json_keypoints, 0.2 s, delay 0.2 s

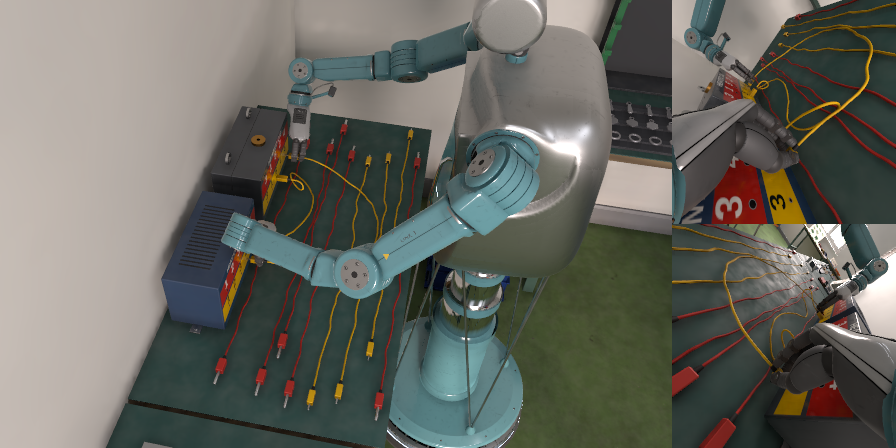R 511 -255 825, 11 1 -99, -15 99 -1, 6, tips 16 37 124, 24 58 125, 6 58 126. L 511 118 826, 10 -1 -99, 8 100 0, 6, tips 15 -32 125, 24 -52 126, 6 -54 126. Base. Camera 181 1093 2048, 11 -67 -73, -98 -19 3
{"right": {"points": [497.5, -255.9, 944.7, 513.1, -267.3, 825.6, 509.3, -241.9, 825.4], "thumb": [15.9, 37.2, 124.1], "index": [23.6, 57.6, 125.2], "middle": [5.5, 58.3, 125.6]}, "left": {"points": [498.4, 118.6, 945.5, 511.7, 130.5, 826.2, 509.7, 105.0, 826.2], "thumb": [15.1, -32.2, 124.6], "index": [23.6, -51.9, 125.7], "middle": [5.9, -53.5, 125.6]}, "base": [0.0, 0.0, 0.000]}

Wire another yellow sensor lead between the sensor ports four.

{"right": {"points": [512.7, -258.8, 944.7, 528.6, -267.5, 825.7, 525.8, -247.7, 825.6], "thumb": [21.9, 80.0, 98.2], "index": [19.9, 35.7, 114.4], "middle": [4.8, 35.4, 112.6]}, "left": {"points": [511.7, 121.7, 945.2, 527.1, 130.9, 826.1, 525.6, 110.9, 826.1], "thumb": [21.3, -79.0, 98.4], "index": [17.5, -29.0, 113.8], "middle": [3.4, -30.5, 111.6]}}
